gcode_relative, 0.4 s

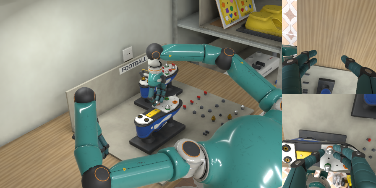R 529 70 172, 0 -1 -100, 44 -90 1, 21, tips 0 -20 145, 12 18 146, -12 18 146. L 349 457 177, 0 -1 -100, 91 41 0, 62, tips 0 40 145, 12 -39 146, -12 -39 147. Base. Camera -741 850 1076, 76 -42 -50, -51 -86 -5

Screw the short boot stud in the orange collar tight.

T1 G91 G1 X-0.5 Y-1.9 Z-0.1 A0.3 B0.4 C45.7 S20.8
T2 G91 G1 X0.0 Y0.0 Z0.0 A0.0 B0.0 C0.0 S62.8
